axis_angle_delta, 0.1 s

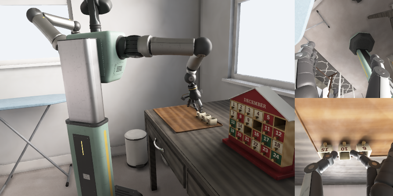R 402 -517 873, 15 -21 -97, 77 64 -2, 29, tips 0 -24 145, 23 103 129, 0 22 147, -23 98 133. L 360 430 1197, 0 0 -100, 0 -100 0, 126, tips 0 76 145, 23 -74 147, 0 -74 147, -23 -74 147. Base. Camera -940 -756 1303, 88 41 -24, 40 -91 -5

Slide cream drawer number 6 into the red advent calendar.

right position: 4.7 1.9 -0.1; rotation: 0.64 0.64 -0.43 2.4; gripper: 2.9; thumb: 0.0 0.0 0.0; index: 0.0 -0.1 0.0; middle: 0.0 0.0 0.0; ring: 0.0 0.4 -0.4
left position: 0.0 0.0 0.0
base: 0.0 0.0 0.0
